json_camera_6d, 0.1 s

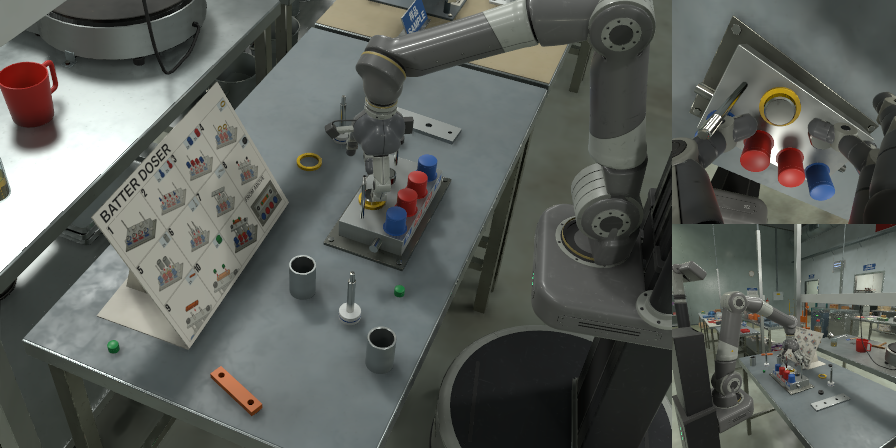R 75 -87 1683, -4 71 71, -14 -71 70, 53, tips 0 -40 166, 30 100 174, 0 36 168, -30 100 173. Base. Camera 2017, 3 -72 -69
{"arm": {"position": [0.075, -0.087, 1.683], "rotation": [-0.990, 0.066, -0.126, -0.135, -0.706, 0.696], "gripper": 0.053, "thumb": [0.000, -0.040, 0.166], "index": [0.030, 0.100, 0.174], "middle": [0.000, 0.036, 0.168], "ring": [-0.030, 0.100, 0.173]}, "base": [0.000, 0.000, 0.000]}

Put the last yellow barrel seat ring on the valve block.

{"arm": {"position": [0.071, -0.129, 1.683], "rotation": [-0.962, 0.165, -0.219, -0.272, -0.681, 0.679], "gripper": 0.056, "thumb": [0.000, -0.040, 0.165], "index": [0.030, 0.119, 0.162], "middle": [0.000, 0.039, 0.168], "ring": [-0.030, 0.120, 0.160]}, "base": [0.000, 0.000, 0.000]}
